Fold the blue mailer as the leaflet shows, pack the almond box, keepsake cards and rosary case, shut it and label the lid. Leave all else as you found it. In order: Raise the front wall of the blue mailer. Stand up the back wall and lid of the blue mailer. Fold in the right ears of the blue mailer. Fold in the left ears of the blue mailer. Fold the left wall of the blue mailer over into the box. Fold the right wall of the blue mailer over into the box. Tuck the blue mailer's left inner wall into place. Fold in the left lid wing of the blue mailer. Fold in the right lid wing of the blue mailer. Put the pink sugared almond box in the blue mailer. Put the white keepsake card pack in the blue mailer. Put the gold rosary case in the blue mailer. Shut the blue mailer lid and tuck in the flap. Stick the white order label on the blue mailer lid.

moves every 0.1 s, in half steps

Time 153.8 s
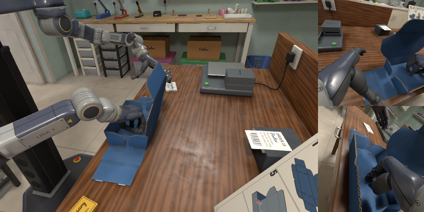C531 R472603386511599511565484574000t512542619i523545624m502548623r487551622l473553609e391572315 L487581442484571431403500523096t518535608i521370606m504370608r487370605l470376584e410549534

Lt563434501i504491494m500489500r498493498l497500500
Lt554407478i505490492m500480494r497492497l494500500
Lt511401461i503494495m500483493r496490494l492500500
Lt477425465i502497497m500492495
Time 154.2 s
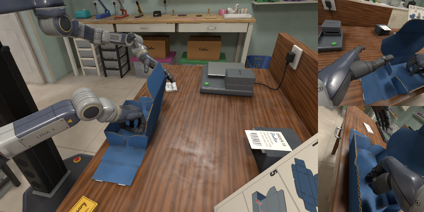C531 R472603386511599511565484574000t512542619i523545624m502548623r487551622l473553609e391572315 L487581442484571431403500523068t588437592i526359599m504348603r484359600l463375584e410549534

Lt473462483i501498499m500500501r498499500
Lt483489497i498506507m500506506
Lt493508508i491532525m499537522r500515512l500505505
Lt490524513i490564530m500586511r503565518l504535520
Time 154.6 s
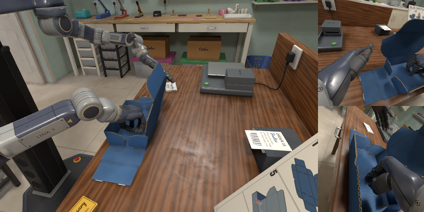C531 R472603386511599511565484574000t512542619i523545624m502548623r487551622l473553609e391572315 L487581442484571431403500523023t558401578i523368609m504360613r483362603l461377586e410549534

Lt480537510i494575518m502595474r507595487l513573507
Lt469543498i499557503m503563454r507576456l515574474
Lt474533493i501527497m502521466r505533452l508545458
Ri501503501 Lt486517495i500509498l506511472
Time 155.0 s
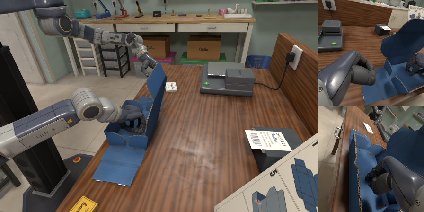C531 R472603386511599511565484574000t512542619i523545624m502548623r487551622l473553609e391572315 L487581442484571431403500523000t528448584i517445626m506456582r490459574l475461572e410549534

Lt495507498i500507498m500501494r500501492l503500489
L498500498500502498500t497503498m500500495l501499496
L498500500502508490500i500502500l501500497
L499498504506514479500i500502500
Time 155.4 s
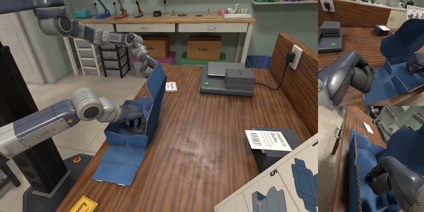C531 R472603386511599511565484574000t512542619i523545624m502548623r487551622l473553609e391572315 L487581442484572432403503525000t522455581i517451625m506457575r490460567l478461560e409550533

L497498506509518475500
L495496505509520473500
L497496504509520473500
L497498504509520473500e493514495
